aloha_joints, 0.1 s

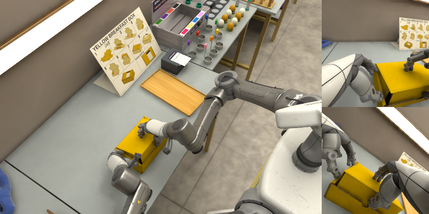R joints 59 29 -79 120 12 -97 95, 575 24 915, 22 1 -98, 98 5 22, 57, tips 13 14 134, 26 85 135, 7 87 135, -11 45 64. L joints 39 62 -64 124 25 -46 108, 593 141 894, 3 -62 -79, -99 -15 8, 60, tips 12 -13 134, 26 -89 135, 7 -89 135, -11 -43 71. Torso joints 722. Base. Camera 130 511 1969, 38 -49 -78, -79 -62 0
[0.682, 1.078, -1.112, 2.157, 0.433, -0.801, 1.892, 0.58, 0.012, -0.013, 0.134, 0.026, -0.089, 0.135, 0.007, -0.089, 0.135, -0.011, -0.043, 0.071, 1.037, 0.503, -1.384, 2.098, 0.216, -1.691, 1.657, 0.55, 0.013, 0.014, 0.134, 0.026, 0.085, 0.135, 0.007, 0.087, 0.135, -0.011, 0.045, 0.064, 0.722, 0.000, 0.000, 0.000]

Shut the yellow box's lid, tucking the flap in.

[0.685, 1.069, -1.124, 2.148, 0.449, -0.815, 1.893, 0.57, 0.012, -0.013, 0.133, 0.022, -0.088, 0.135, 0.007, -0.089, 0.135, -0.011, -0.044, 0.071, 1.052, 0.502, -1.296, 2.074, 0.440, -1.682, 1.606, 0.40, 0.013, 0.020, 0.133, 0.026, 0.083, 0.135, 0.007, 0.084, 0.135, -0.011, 0.045, 0.064, 0.721, 0.000, 0.000, 0.000]
